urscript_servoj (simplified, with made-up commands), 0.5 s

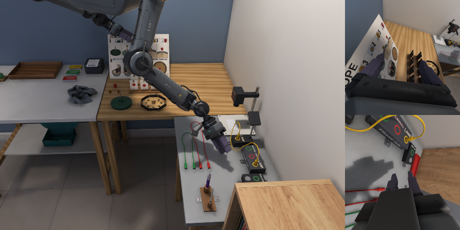R joints -35 -5 37 80 37 -30 -39, -51 -615 97, -25 -72 -65, -19 -62 76, 30. L joints 0 65 -38 107 -23 12 -138, 398 218 293, 39 -76 -52, -85 -51 10, 94. Torso joints 688. Base. Camera -847 -777 897, 69 37 -62, 49 -87 2
right: servoj([-0.6091, -0.0858, 0.6398, 1.4023, 0.6510, -0.5234, -0.6731])
right: rq_move(172)
left: servoj([-0.0072, 1.1342, -0.6696, 1.8728, -0.3932, 0.2075, -2.4072])
left: rq_move(0)
set_torso([0.688])
set_base([0.000, 0.000, 0.0000])

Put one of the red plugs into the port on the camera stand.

right: servoj([-0.5583, 0.0292, 0.3876, 1.2893, 1.0193, -0.8511, -1.3116])
right: rq_move(164)
set_base([0.000, 0.000, 0.0001])
